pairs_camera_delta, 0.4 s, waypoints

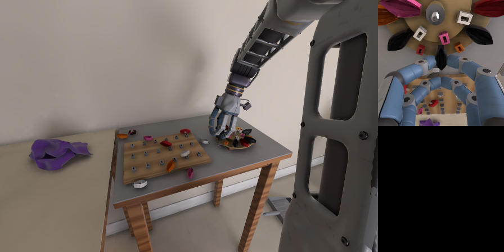R 106 25 575, -29 89 37, 30 44 -84, 12, tips 19 -13 145, 18 15 146, -18 4 143, -18 -6 143. Base. Head -19 28. Camera 344, 0 -88 -47

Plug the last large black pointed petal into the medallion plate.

position x=-1 y=+8 z=+4 rotation rx=+0.0 ry=-0.1 rz=+0.0 grip=-12 thumb thumb_x=+0 thumb_y=+22 thumb_z=-12 index index_x=+0 index_y=-34 index_z=-19 middle middle_x=+0 middle_y=-26 middle_z=-17 ring ring_x=+0 ring_y=+25 ring_z=-16 | base forward=+0 left=+0 turn_left=+0.0
